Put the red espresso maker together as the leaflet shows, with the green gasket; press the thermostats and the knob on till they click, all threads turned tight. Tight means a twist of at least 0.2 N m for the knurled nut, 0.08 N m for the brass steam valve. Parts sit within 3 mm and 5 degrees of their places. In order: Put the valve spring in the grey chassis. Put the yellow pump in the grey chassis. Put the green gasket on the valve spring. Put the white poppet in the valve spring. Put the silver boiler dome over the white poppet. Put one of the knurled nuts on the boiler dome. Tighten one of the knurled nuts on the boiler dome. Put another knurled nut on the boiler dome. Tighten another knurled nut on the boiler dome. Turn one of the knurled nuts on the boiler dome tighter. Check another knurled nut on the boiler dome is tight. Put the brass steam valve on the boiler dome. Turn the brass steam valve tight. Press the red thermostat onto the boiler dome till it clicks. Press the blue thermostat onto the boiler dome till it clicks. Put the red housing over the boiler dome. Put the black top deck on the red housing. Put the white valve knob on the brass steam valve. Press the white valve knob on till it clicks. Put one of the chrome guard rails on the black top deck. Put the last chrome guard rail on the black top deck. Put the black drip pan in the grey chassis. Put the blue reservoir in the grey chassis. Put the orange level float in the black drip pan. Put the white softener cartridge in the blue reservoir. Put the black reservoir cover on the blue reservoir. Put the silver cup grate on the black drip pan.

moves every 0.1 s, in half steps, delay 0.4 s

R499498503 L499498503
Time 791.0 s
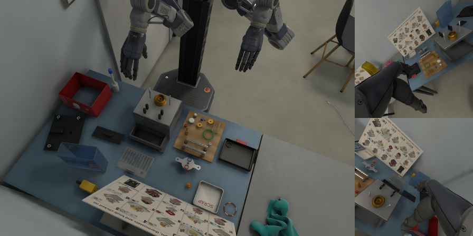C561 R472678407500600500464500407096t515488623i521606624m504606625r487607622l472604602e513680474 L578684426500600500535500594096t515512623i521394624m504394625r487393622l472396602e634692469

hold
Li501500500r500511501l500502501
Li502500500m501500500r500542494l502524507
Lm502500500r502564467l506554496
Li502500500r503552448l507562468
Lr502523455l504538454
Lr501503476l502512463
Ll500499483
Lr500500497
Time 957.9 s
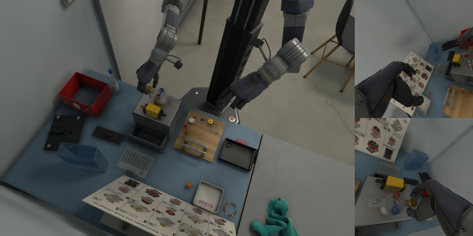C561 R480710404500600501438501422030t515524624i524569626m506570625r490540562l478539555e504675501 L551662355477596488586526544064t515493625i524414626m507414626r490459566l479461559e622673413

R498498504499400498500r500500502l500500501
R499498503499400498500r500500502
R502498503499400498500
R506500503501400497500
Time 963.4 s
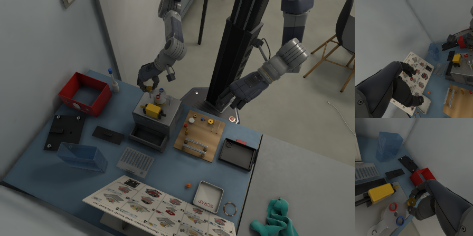C561 R479710405500600500401500488018t514529624i524563626m506561625r490543556l478542551e501671486 L551662355477597488586526544064t515493625i524414626m507414626r490459566l479461559e622673413

Rt500498500i500502500m500502500
R503498498498492501500t501497500i500503500m500503500
R503498498498480501500t501496500i500504500m500503500
R501500502500448500500
R500502504502416499500t500499500m500501500
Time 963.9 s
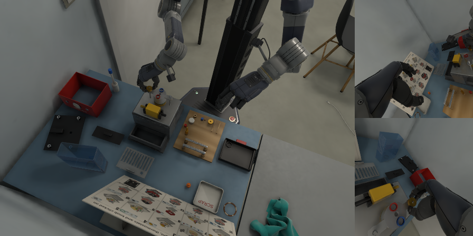C561 R479710404500600500401500487021t514528624i524564626m506563625r490543556l478542551e501671485 L551662355477597488586526544064t515493625i524414626m507414626r490459566l479461559e622673413

R499500507500402500500
R499498507497400499500i500501500m500501500e509510560
R500498504497402499500m500502500r500499502l500499501
R499500503500404500500r500498506l501498505
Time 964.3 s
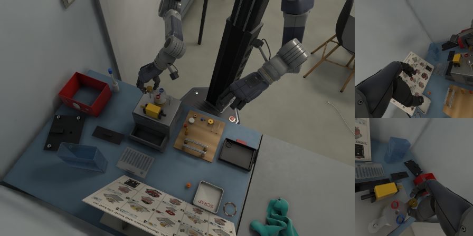C561 R480710403500600501413501451028t514524624i524569626m506566625r490543556l478542551e503674494 L551663355477597488586526544064t515493625i524414626m507414626r490459566l479461559e622673413

R498500501500404500500r500498504l500498504
R498500501499402498500t501500500i500499500m501501500r500498507l501499506
R499498503499400498500r500499505
R500498504499400498500l501500504
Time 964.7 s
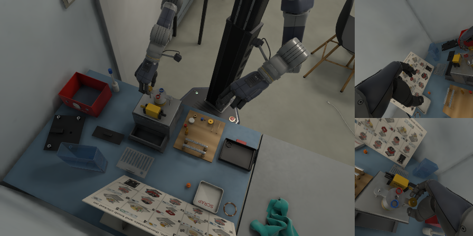C561 R480710404500600501462500408029t514525624i524569626m506568625r490543557l478541551e501674504 L551662355477596488586526544064t515493625i524414626m507414626r490459566l479461559e622673413

R502498503501398497500r500500502
R506500503501398497500
R513500506502398496500i501497499
R517500513503396498500i503497499
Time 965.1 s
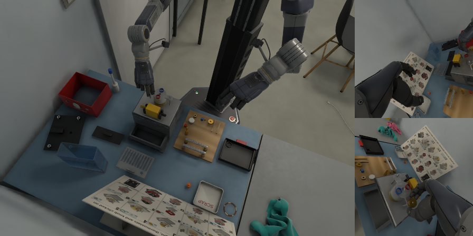C561 R479710404499600500535501406029t515525624i524568626m507569625r490540564l479539558e484665500 L551662355477597488586526544064t515493625i524414626m507414626r490459566l479461559e622673413

R515500519503396498500i504497499
R512498521504400500500
R503496510502436499500
Ri500501500
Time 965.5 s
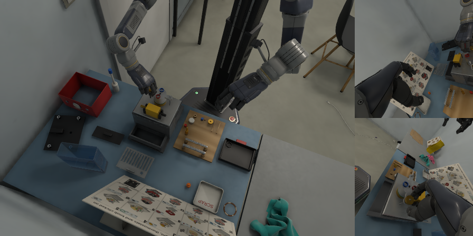C561 R478710401499600498590500456030t515525624i520570625m507569625r490540566l479539559e474652482 L551663354477597488586526544064t515493625i524414626m507414626r490459566l479461559e622673413

hold
hold
hold
hold
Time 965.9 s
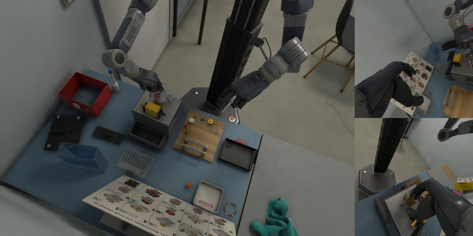C561 R480710404501600499599499512029t515525624i524567625m507569625r490540566l479539559e476643467 L552662356477596488586526544064t515493625i524414626m507414626r490459566l479461559e622673413

R503498505i499500501e496492498
R503498505
hold
hold
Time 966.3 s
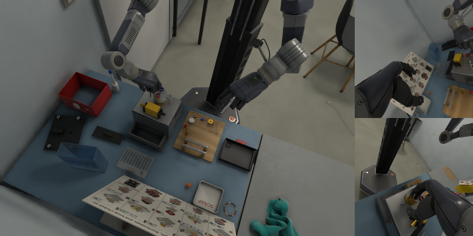C561 R479710404501600500599499512029t515525624i524569625m507569625r490540566l479539559e476643466 L551662355477597488586526544064t515493625i524414626m507414626r490459566l479461559e622673413

hold
hold
Rt500504500i500493499m500495500
hold
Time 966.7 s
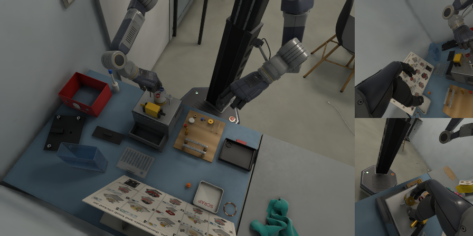C561 R479710404501600500599499512030t515525624i523569626m507569625r490540566l479539559e476642467 L551662355477597488586526544064t515493625i524414626m507414626r490459566l479461559e622673413

Rt500504500m500495500
R499498503498502501500t500504500i500500499m500495500
R499498503498508501500i500501500m500495500
R499498503500520500500t500499500m500495500
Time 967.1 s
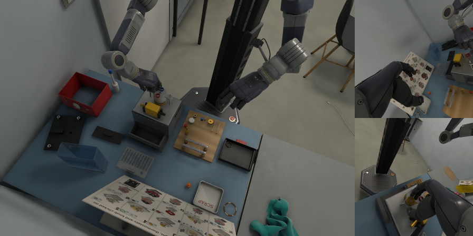C561 R480710404501600500599499512022t515528624i524566626m507565625r490540566l479539559e476642467 L551662355477597488586526544064t515493625i524414626m507414626r490459566l479461559e622673413

R500500504500552500500m500495500
R501500506500584500500m500495500
R501498506500596500500t500499500m500495500
R503498505500598500500t500501500i500499500m500499500e520558597
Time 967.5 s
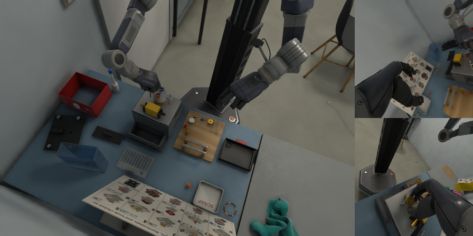C561 R479710404500600500600500505019t515529624i524567626m507560625r490540566l479539559e475644469 L551662355477597488586526544064t515493625i524414626m507414626r490459566l479461559e622673413

R502500503500600500500t501508498i500496499m499497498
R502500503500600500500t502514497i499494499m499495497r500500497l500500497
R505500502500600500500t504517496i499493498m499492496
R510500501500598500500m500494497r500500497l501500497
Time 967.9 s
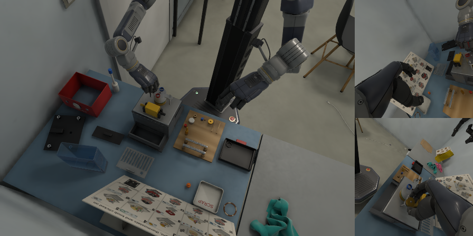C561 R479710404500600500574500432021t514526625i524566626m507557626r490540566l479539559e476657491 L551662355477597488586526544064t515493625i524414626m507414626r490459566l479461559e622673413

R512500500500598500500t506516496r500500497l501501498
R512500498500600500500l501501498
R514498497500598500500t507516496r500500497l500500498
R515498494500598500500t508516496r500501497l500500498
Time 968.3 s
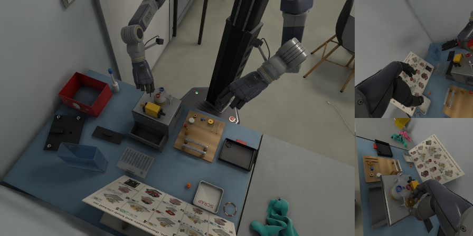C561 R478710405500600501506501400015t512529624i523562625m506554624r490540562l479540556e490669504 L551662355477597488586526544064t515493625i524414626m507414626r490459566l479461559e622673413

R515500494501598502500t509516496l500500498e509500458
R514500492499598503500e485488442
R514500488499600503500t510516496r500501498l500501498
R513498486498592501500t506516496m499494498
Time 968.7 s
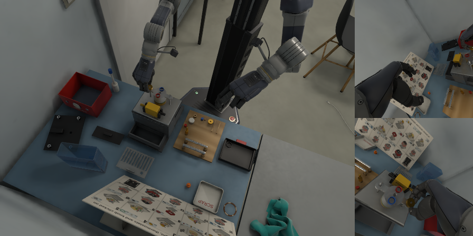C561 R478710406501600501435501424015t510528624i523561624m506555625r490541559l479540554e503675503 L551662356477597488586526544064t515493625i524414626m507414626r490459566l479461559e622673413

R512496484498556501500
Rm500493497r500501499l500501499
hold
hold
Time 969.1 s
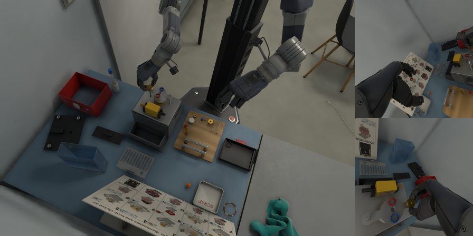C561 R479710406501600500402501480015t509529624i523562624m506556625r490541557l478541552e501672489 L551662356477597487586526544064t515493625i524414626m507414626r490459566l479461559e622673413

R503500498500500500500
hold
hold
hold
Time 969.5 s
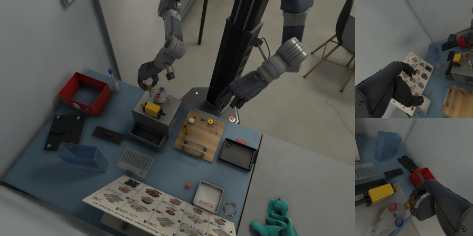C561 R479710406500600500401500488015t507530624i523562624m506557626r490542556l478542551e501671487 L551662356477597488586526544064t515493625i524414626m507414626r490459566l479461559e622673413

R501498502500500500500
hold
Rt505514496i499496499m499494498r499501499
hold
